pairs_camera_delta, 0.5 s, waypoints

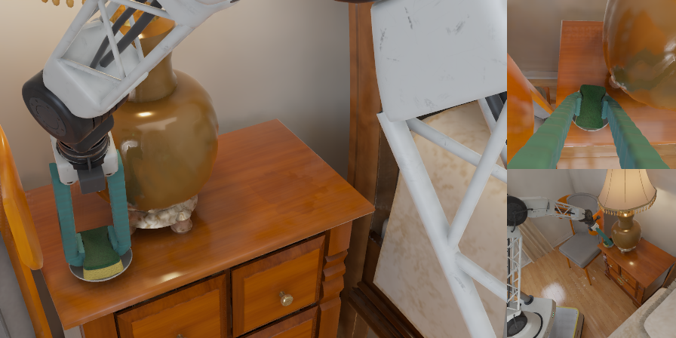R -267 129 1069, -15 53 84, 93 -21 30, 45. Camera 799, 1 -81 -59

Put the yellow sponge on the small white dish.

position x=+0 y=+2 z=+1 rotation rx=+0.2 ry=-0.3 rz=+0.2 grip=+35
